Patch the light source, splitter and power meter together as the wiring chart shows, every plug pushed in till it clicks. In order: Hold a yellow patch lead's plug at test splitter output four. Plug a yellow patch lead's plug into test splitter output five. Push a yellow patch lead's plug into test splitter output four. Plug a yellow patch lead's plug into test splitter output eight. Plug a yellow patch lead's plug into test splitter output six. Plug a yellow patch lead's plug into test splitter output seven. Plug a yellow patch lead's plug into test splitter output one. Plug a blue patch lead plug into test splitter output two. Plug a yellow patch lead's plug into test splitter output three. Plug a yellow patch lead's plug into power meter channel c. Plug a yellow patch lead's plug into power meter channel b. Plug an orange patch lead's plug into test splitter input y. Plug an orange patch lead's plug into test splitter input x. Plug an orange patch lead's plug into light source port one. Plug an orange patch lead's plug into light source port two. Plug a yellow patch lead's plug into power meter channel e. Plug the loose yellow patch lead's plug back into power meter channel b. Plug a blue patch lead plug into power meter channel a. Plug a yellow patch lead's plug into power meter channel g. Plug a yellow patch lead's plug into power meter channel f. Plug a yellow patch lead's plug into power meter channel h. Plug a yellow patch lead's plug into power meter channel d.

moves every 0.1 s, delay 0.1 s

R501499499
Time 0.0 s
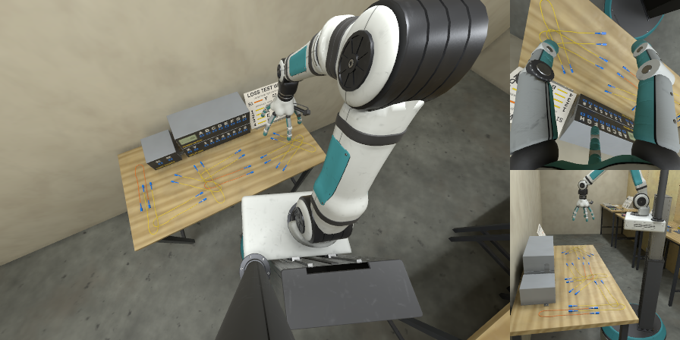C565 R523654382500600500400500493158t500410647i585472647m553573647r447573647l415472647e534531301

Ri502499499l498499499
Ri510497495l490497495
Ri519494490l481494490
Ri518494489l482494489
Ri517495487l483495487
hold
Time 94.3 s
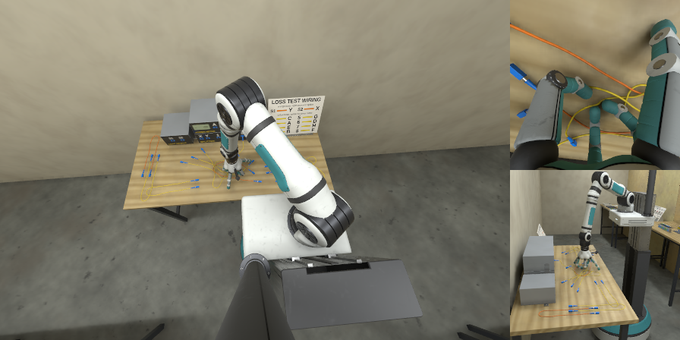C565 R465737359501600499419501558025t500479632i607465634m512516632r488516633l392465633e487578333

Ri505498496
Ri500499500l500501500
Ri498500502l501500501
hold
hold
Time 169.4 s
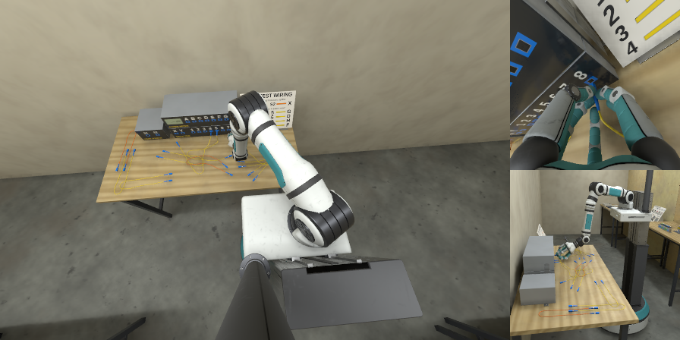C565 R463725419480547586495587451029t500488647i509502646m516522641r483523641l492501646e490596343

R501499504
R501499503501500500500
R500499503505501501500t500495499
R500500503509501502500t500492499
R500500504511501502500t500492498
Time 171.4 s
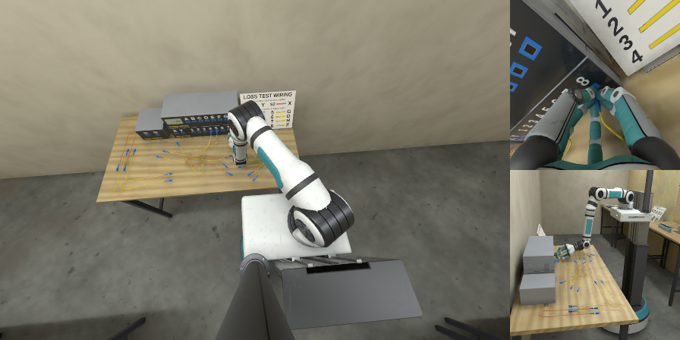C565 R463725422481532593492594466013t500492648i510504645m509516645r491514644l492501645e489606344

R499498505
R499497507
R499497509
R498498510
R499498509t500498499m498493500r503494500
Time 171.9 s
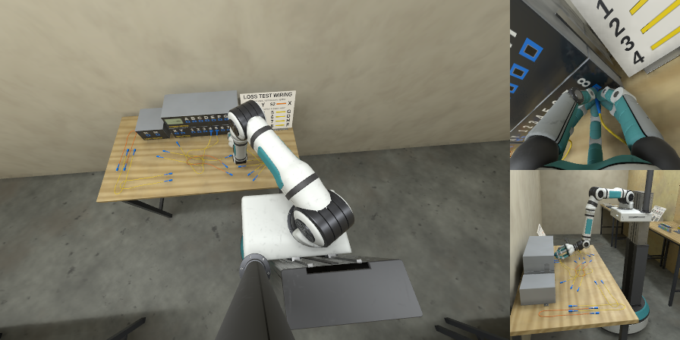C565 R463724424481532593492594466012t500493647i509504645m509516645r491514644l492502645e489606345

Rt500497499
Rt500497499
Rm498493500r503494500l511499495
Rt500502499i490497496r503494499l510501494
Rt500504500m498493499r503494499
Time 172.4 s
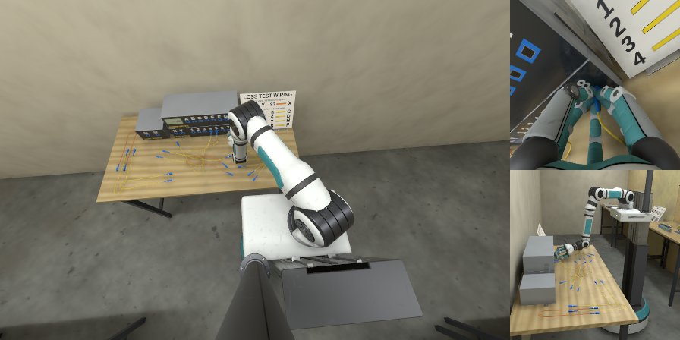C565 R462724424481532593492594466011t500490646i509502645m508514649r493512647l492499646e489606344

hold
R500498504
R500499502t500502500m497493497r502495498
R500499500t500503500
R500500498500500500500t500504499
R501500498t500505498
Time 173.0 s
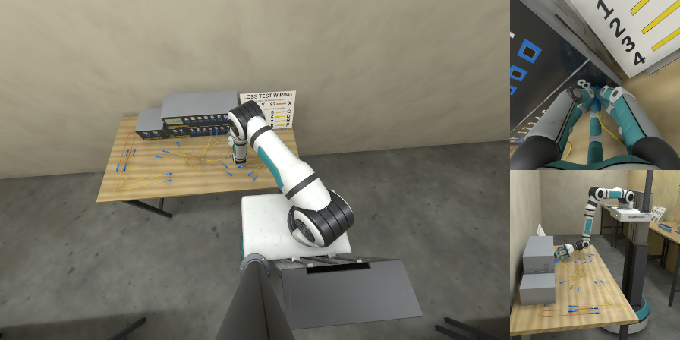C565 R462724424481532593492594466009t500491648i510502646m507513649r494511648l492499646e489606344

Rt500506496i489499495
Rt500507494
hold
Rt500500499i493499497m499496498r500498499l506501496
Rt500491499i506498501m505504500r495505500l494498501
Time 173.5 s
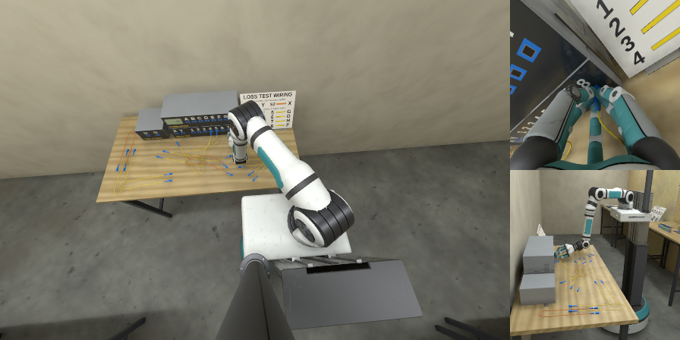C565 R463725423481532593492594466009t500490647i510501646m507513649r494511648l492498646e489606344

hold
R500498499t500491499i506499500m505504500r496505500l494499500
Rt500494501i506497500m504505500r496505500l494498500
Rt500499501i505496500m504505500r496505500l494498500
Rt500502502i506496500m504505500r496505500l494498500
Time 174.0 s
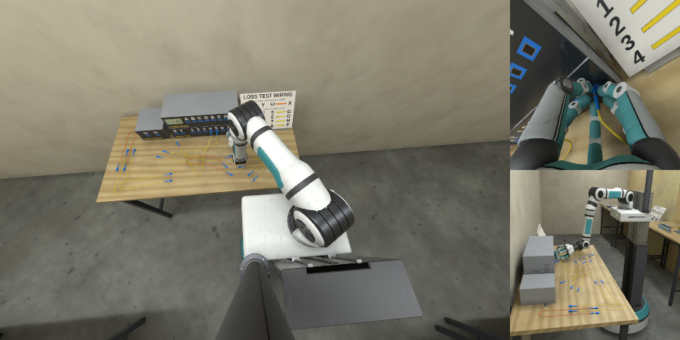C565 R462725423481532593492594466027t500480646i517498646m513518649r488517648l484496646e489606344

Rt500504501m504505499r496505499l495498500
Rt500504501i502499500m504505499r496505499
Rt500502501m504505499r496505499
Rt500498501m504505499r496506500
Rt500494500m503505499r495507500
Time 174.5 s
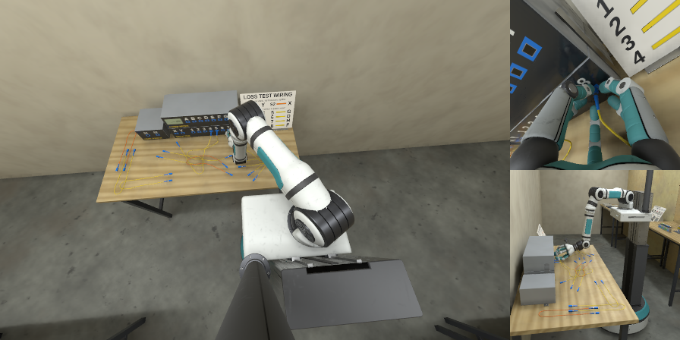C565 R462725423481532593492594466035t500485647i521495646m519525648r482524646l479494646e489606344

Rt500491499m503505499r496506500
Rt500491498r497504500
R502494493t500491500
R504487482t500495501
R505483475t500503502i500499500m501501500
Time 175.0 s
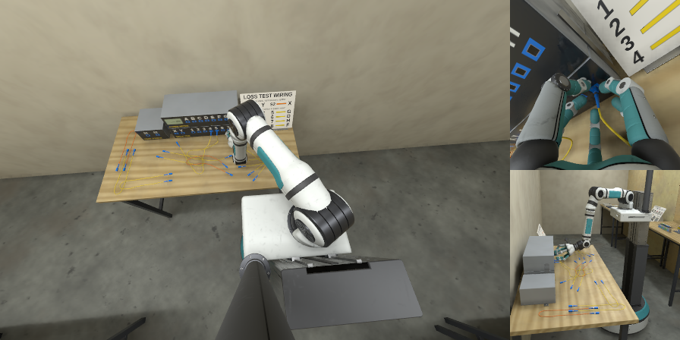C565 R463723421481532593492594466052t500474646i521495646m522531647r478531647l478494646e489605343

R506482474t500507501
R505486481i500498500
Rt500504500
hold
R501499500
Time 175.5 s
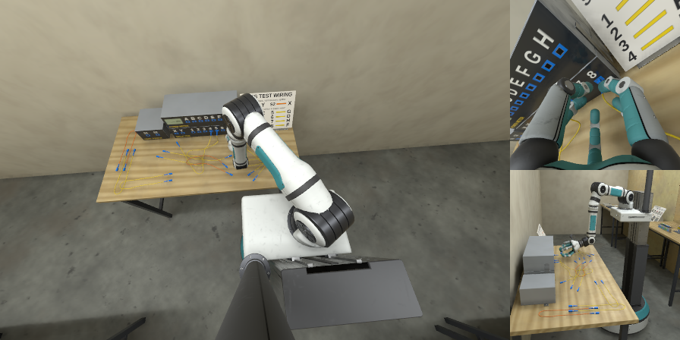C565 R464717412481532593492594466048t500481647i521493646m523532647r477531647l478494646e487596340

R501499499500500500500t500498500i506498502m502502500r498503500l495498503
R502496496498499497500t500479496i567478499m501501496r499501496l433478500
R503492491496498492500t500482491i591471482m498498491r501498491l410470482
R504489488494496485500t500492487m496495488r504495488
R505489487492494479500t500503489m495493490r505493490
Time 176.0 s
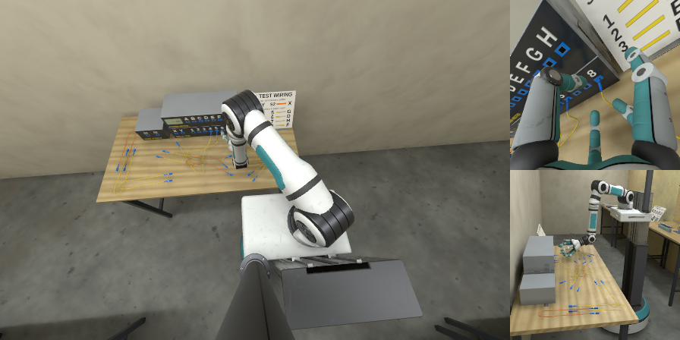C565 R465716410482537591501593462057t500465641i591470644m522530640r478530640l409471645e487593339

R505489487490492477500t500507494m494492494r506492494
R505490486488491477500t500507498m494491498r506492498
R506492485487489477500i501499499m497495500r503495500
R506494484487487478500t500503500m497496500r503496500
R506495484487486480500t500504500m497496500r503496500
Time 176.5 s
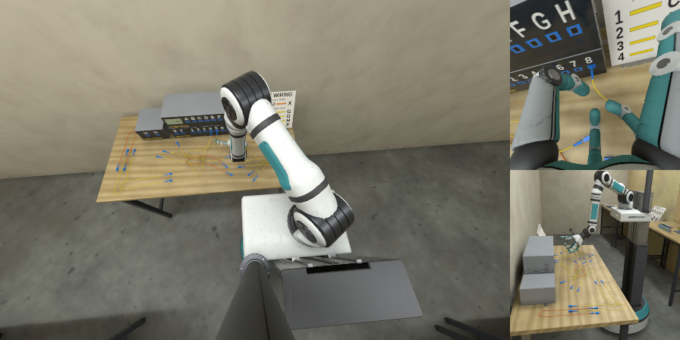C565 R468712402488562578545573449034t500474632i613463629m515520633r485520633l388463629e490576334

R506496484486485481500t500506500
R507497483486483483500t500504498i498501502m498497498r502497498l501500501
R507498483485482485500t500501500i500501500m499499500r501499500l499500500
R507500483484481487500t500501500i501500500m499499500r501499500
R506501483484479489500t500504498i497501502m497497498r503497498l503501503
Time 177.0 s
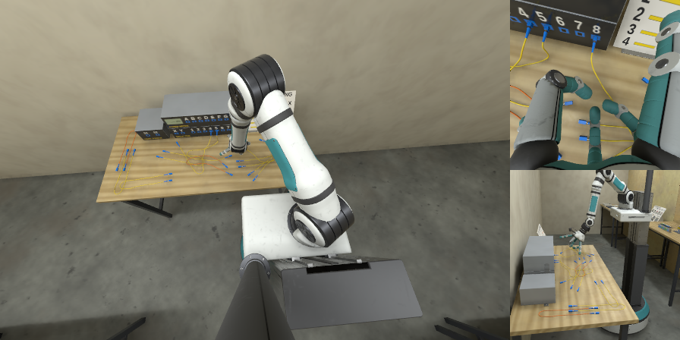C565 R470711392491583555580539455024t500479632i612464630m512516632r488516632l387463629e496564330

R506503485486480492500t500501500i500499500m500501500r500500501l501500501
R506505488488483496500i501499499m501501500r499501500
R506506490489485497500
R505507491489485498500t500499501i502500498r499501500
R505509491489484500500
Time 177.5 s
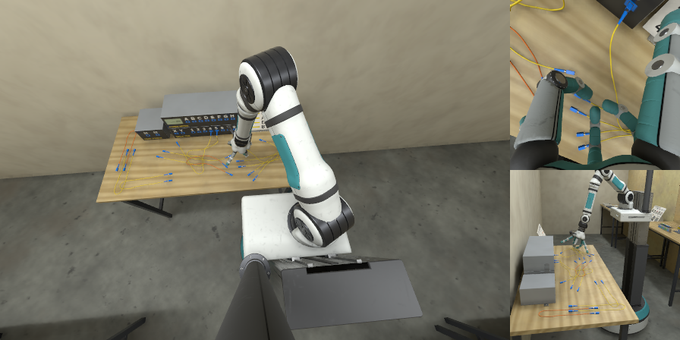C565 R473714385486594530595521478023t500480632i613463629m512516632r488516632l387463629e502561332

R505510491489483502500
R505512492489481505500
R505513492489480508500
R505515491490483507500
R505515491493488505500
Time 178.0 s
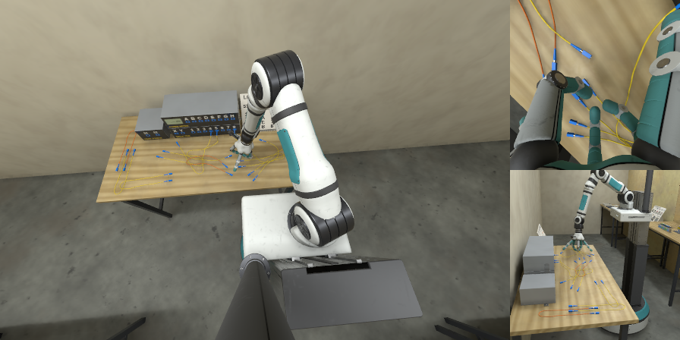C565 R474721380473596503596527506024t500480632i613464629m512516632r488516632l387463629e507567339

R503510493496494503500
R502503496499498502500
hold
hold
R501501500
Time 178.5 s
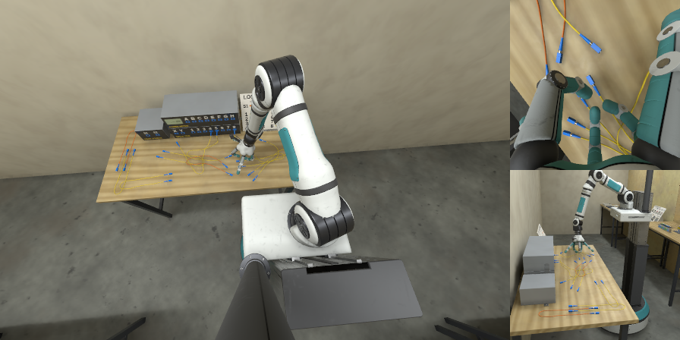C565 R475725377469595496594531513024t500480632i613464629m512516632r488516632l387463629e509571343

R499509498500502500500
R497516496500503500500
R496520494500503500500
R497519494500503500500
R499515497500502500500
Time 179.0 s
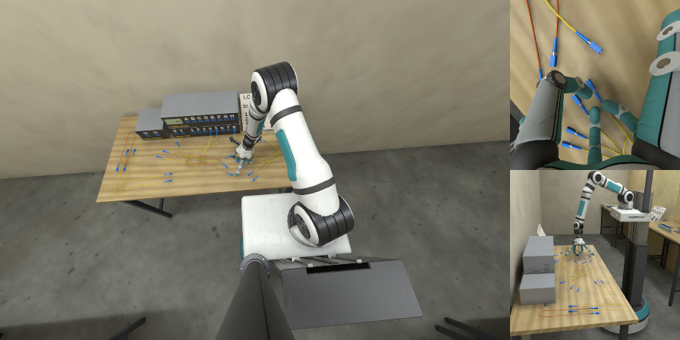C565 R473733376469595497595531509024t500480632i613464629m512516632r488516632l387463629e507576345

R500509499
R501504499
hold
Rm500501501
hold
Rt500502500m499500501r501499501
Rt500505500m497497501r503497501
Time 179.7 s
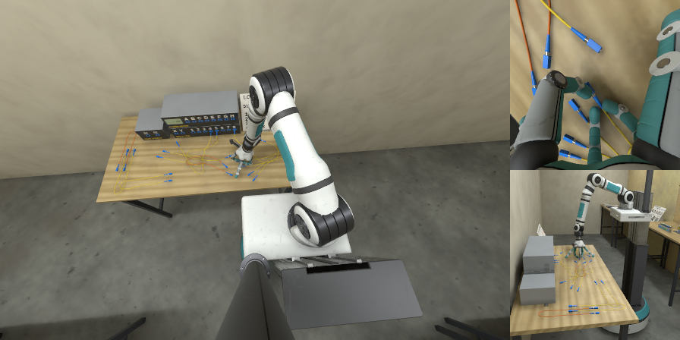C565 R473736376470595497595531508024t500480633i613464629m512516632r488516632l387463629e506580346

hold
Rt500504500m497496500r503496500
Rt500502499i499500501m499499499r501498499
Rt500504498i494501505m498497498r502497498l503501503
Rt500504497i494502505m498497497r502497497l507503506
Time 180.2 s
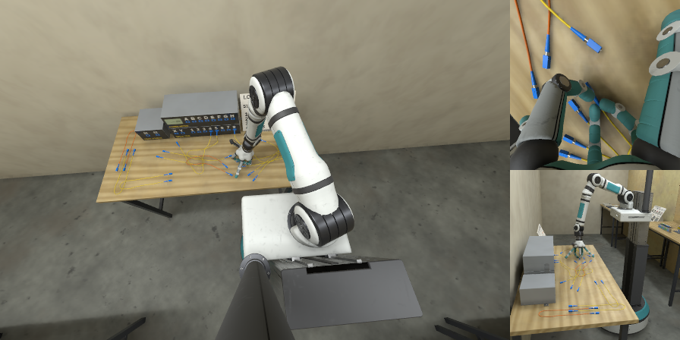C565 R473736376470595497595531508013t500486632i612464629m509512632r491512632l388463629e506580346

Rt500503498i494502505r503498498l507503506
Ri494502505r503498498l506502505
Rt500501500i494502505m498499499r502499499l506502505
Ri494502504l506502504
Ri494502504
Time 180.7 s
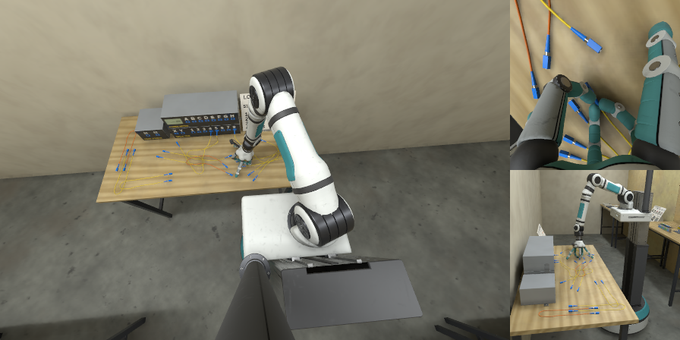C565 R473736376469595497595531508010t500488631i603467638m509510631r492510631l397467638e506580346

R501496499i494502504
R501489499i494502504l504501502
R501473499i496501502
R501461499i499500500m498499500
R501472499i501500499r501499500l501500500
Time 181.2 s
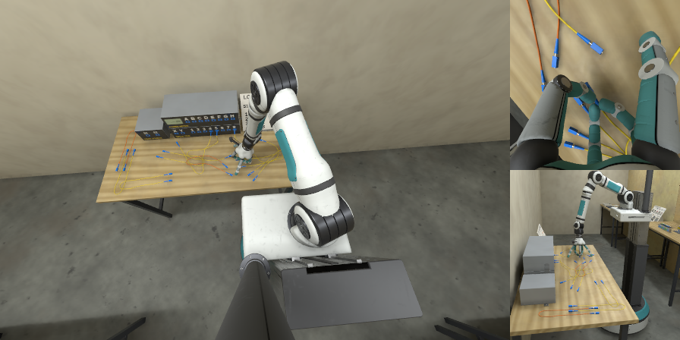C565 R473728376469595497595531508010t500488631i594469643m509511631r492510632l404469641e507576344

R501490498i503499498l499500499
Ri503499498l497499499
Ri504499498l496499498
Rt500500501i494502503m499500499l507502503
Ri492503504l506502503
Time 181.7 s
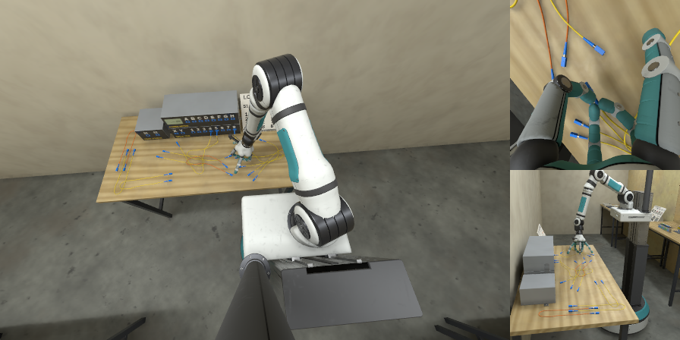C565 R473724375469595497595531508010t500488631i598468640m508510632r491510632l401468640e508570341

Ri486504507l514505507
Ri486505506l514505506
Ri486505505l514505506
Ri485505505l515505505
Ri485505504l515505504
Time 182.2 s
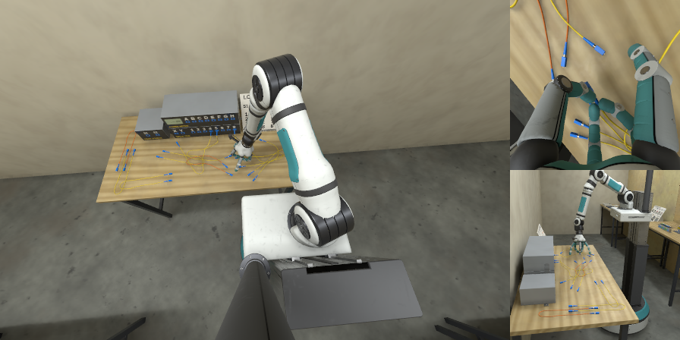C565 R473724375469595497595531508010t500488632i576475650m508511632r491510632l423475650e508570341

Ri485505503l515505503
Ri485505502l515505502
Ri485505501l515505501
hold
hold
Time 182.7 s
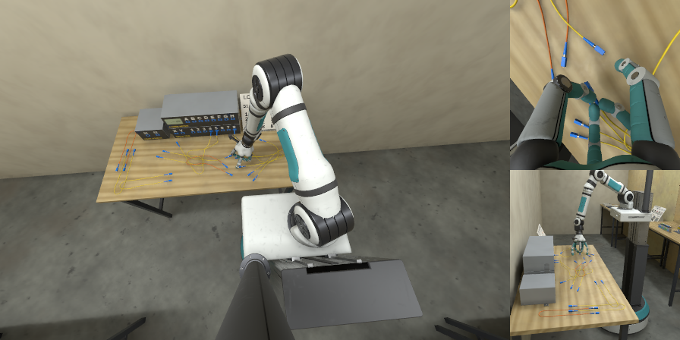C565 R473724375469595497595531508009t500489632i556482653m508511632r491510632l444482653e508570341

Ri493502499l507502499
Ri485504499l515504499
Ri485504498l515505499
Ri487504498l514504498
Ri488504498l513504498
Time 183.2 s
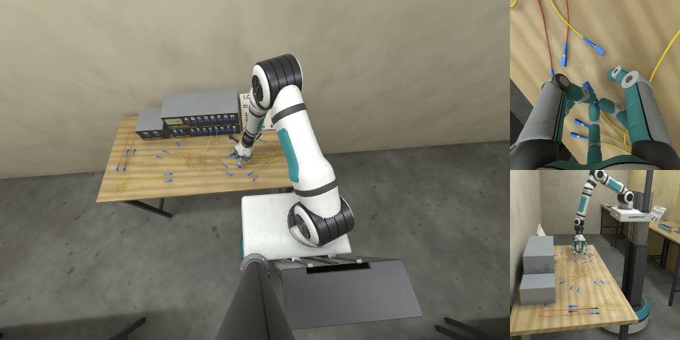C565 R473724375469595497595531508009t500489632i539487652m508511632r491510632l460487652e508570341

Ri490504499l512504498
Ri490503499l510504498
Ri490503498l510504498
hold
hold
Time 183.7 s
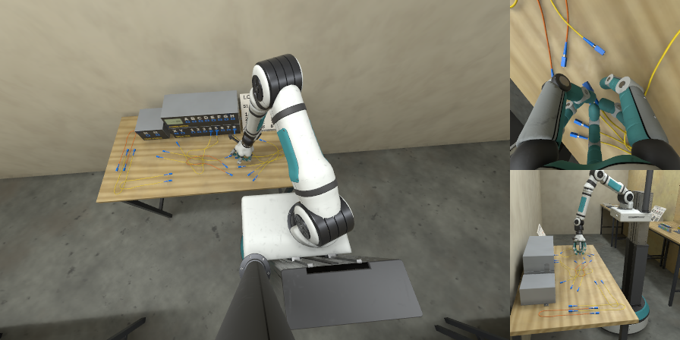C565 R473724375469595497595531508009t500489632i524492649m508511632r491510632l476493649e508570341

Rt500495508i494502500l506502500
Ri494502500l506502500
Rt500495507i494502500l506502500
Rt500494507i494502499l507502499
Rt500493507i493503499l508502498
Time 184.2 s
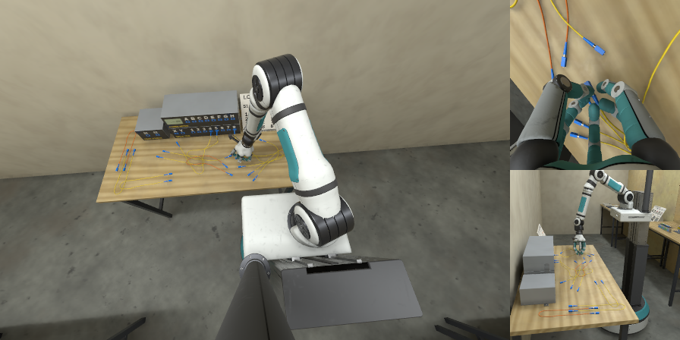C565 R473724375469595497595531508013t500483640i516494649m508511632r491510632l484495649e508570341

Rt500493506i492503498l507502498
hold
hold
Rt500500499
Rt500501498i494501497l505501497
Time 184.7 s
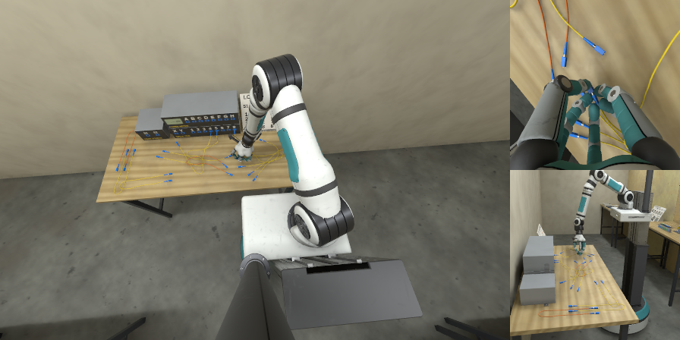C565 R473724375469595497595531508019t500475648i510497648m509511632r491510632l490497648e508570341

Rt500500499i492502495l507501496
Ri491502494l509502495
Ri490502494l510502494
Rt500501500i488503493m504505499r496505499l513503492
Ri487503492m505507503r496507503
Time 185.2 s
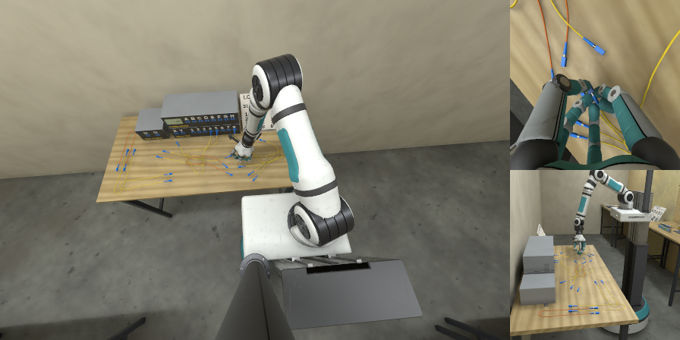C565 R473724375469595497595531508018t500476646i509498647m509511632r491510632l491498647e508570341

Rt500502501m506510507r494511507
Rt500501501i487501492m504507506r496508506l512501493
Rm502504504r497504504
Rt500499499i488500493m502502503r498502503
Rt500498498m501501503r499501503l512500493
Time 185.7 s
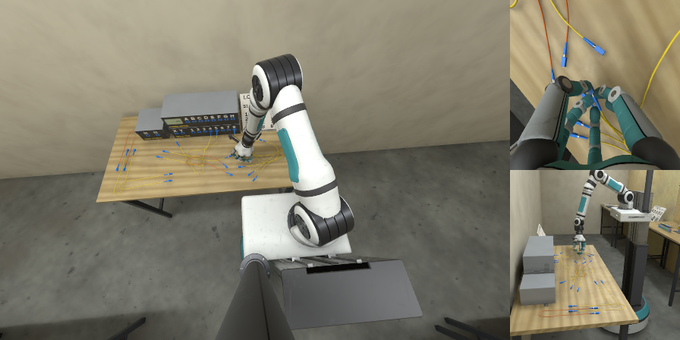C565 R473724375469595497595531508033t500477647i509499646m515521638r485521639l491499646e508570341

hold
Rt500499501
hold
hold
hold
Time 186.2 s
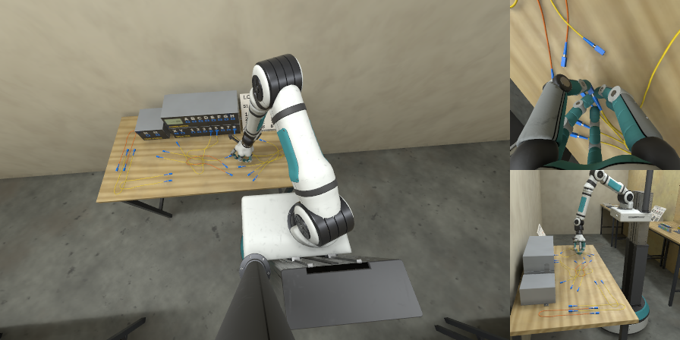C565 R473724375469595497595531508036t500476647i509499646m516522641r484522641l492499646e508570341

Rt500509501
Rt500508501
Rt500508501
Rt500511498
Rt500514495
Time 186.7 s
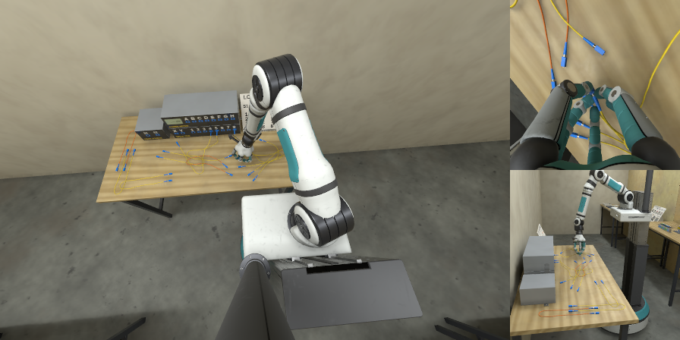C565 R473724375469595497595531508033t500481649i509500646m516522641r484522641l492500646e508570341

Rt500515492l511498494
hold
hold
Rt500494499
Rt500492498
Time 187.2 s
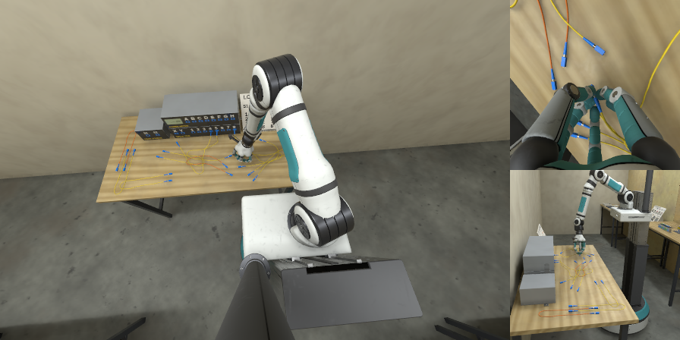C565 R473724375469595497595531508028t500488647i509502646m516522641r484522641l491502645e508570341

Rt500493498
Rt500494499i488500493l512499494
Rt500498501l512501493
Rt500503502
hold
